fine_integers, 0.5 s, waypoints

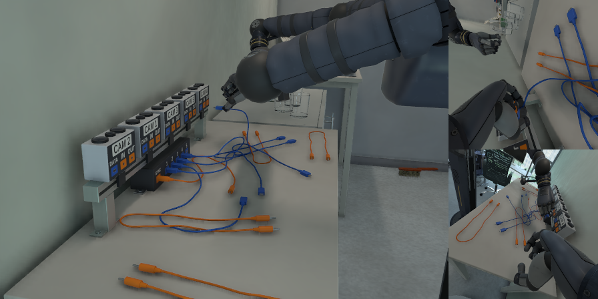R 461 -528 135, -18 3 -98, 8 100 1, 15, tips 17 26 106, 17 68 107, 6 44 74, -10 40 66, -21 39 59. L 534 -255 110, 67 3 -74, -2 100 2, 0, tips 18 -38 106, 19 -54 108, 7 -45 63, -10 -42 56, -22 -42 50. Base. Camera 236 956 397, 23 -92 -31, -97 -24 1
46065,-52762,13461,-1218,-29614,-316,1535,1680,2564,10629,1710,6841,10735,650,4356,7439,-980,3996,6613,-2147,3867,5943,53435,-25513,11024,-203,24047,333,0,1758,-3756,10597,1890,-5404,10821,663,-4511,6279,-1006,-4230,5587,-2203,-4206,5049,0,0,0

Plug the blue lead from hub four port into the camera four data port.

46061,-52778,13434,-1217,-29618,-332,1577,1671,2559,10629,1677,6866,10775,652,4362,7369,-988,4035,6580,-2124,3859,5937,54058,-25487,10767,-304,24024,399,0,1828,-4225,10343,1978,-4919,10565,665,-4513,6271,-1054,-4181,5659,-2166,-4208,5035,25,0,2
